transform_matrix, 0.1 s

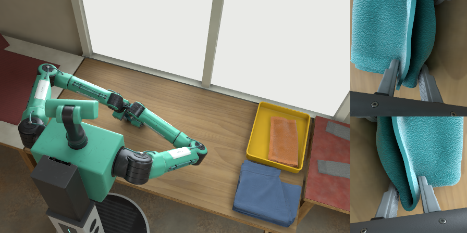R 519 -72 21, 33 3 -94, 94 -13 32, 30. L 529 29 21, 31 -11 -94, -94 14 -32, 30. Base. Camera -609 -608 1780, 56 17 -81, 33 -94 3
right matrix: 0.110 0.938 0.329 0.519 0.992 -0.126 0.027 -0.072 0.067 0.324 -0.944 0.021; gripper: 0.030
left matrix: -0.169 -0.936 0.309 0.529 -0.984 0.140 -0.114 0.029 0.063 -0.323 -0.944 0.021; gripper: 0.030
base: 0.000 0.000 0.000

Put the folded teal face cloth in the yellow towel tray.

right matrix: 0.106 0.919 0.379 0.522 0.992 -0.122 0.018 -0.072 0.063 0.374 -0.925 0.019; gripper: 0.026
left matrix: -0.172 -0.919 0.354 0.533 -0.983 0.135 -0.126 0.029 0.068 -0.370 -0.927 0.019; gripper: 0.027
